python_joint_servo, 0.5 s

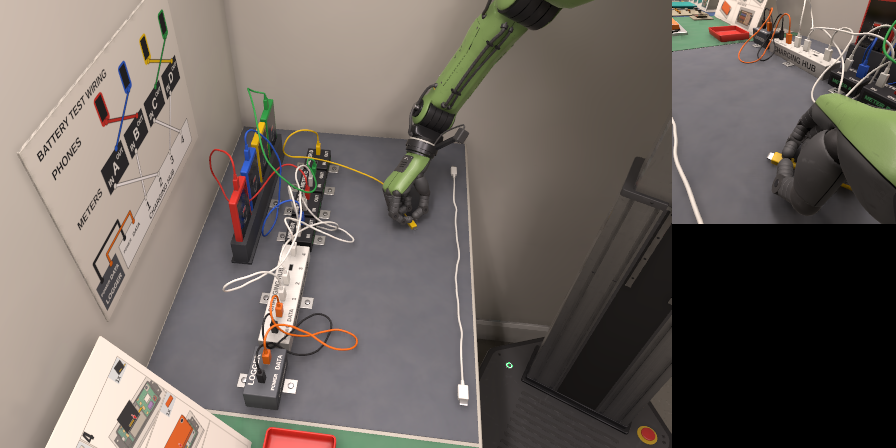R joints -47 40 56 39 79, 96 -460 3, 25 42 -87, 89 -46 3, 0, tips 18 39 105, 19 56 107, 6 43 70, -10 40 64. Torso joints 896. Base. Camera 838 -174 824, -58 -37 -73, -54 84 0
arm.servo_j([-0.818, 0.702, 0.983, 0.678, 1.374])
arm.gripper.move(0.000)
arm.move_thumb(0.018, 0.039, 0.105)
arm.move_index(0.019, 0.056, 0.107)
arm.move_middle(0.006, 0.043, 0.070)
arm.move_ring(-0.010, 0.040, 0.064)
torso.move(0.896)
base.move(0.000, 0.000, 0.000)

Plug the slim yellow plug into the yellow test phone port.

arm.servo_j([-0.817, 0.703, 0.982, 0.679, 1.375])
arm.move_thumb(0.017, 0.037, 0.107)
arm.move_index(0.018, 0.061, 0.109)
arm.move_middle(0.006, 0.042, 0.073)
arm.move_ring(-0.010, 0.040, 0.066)
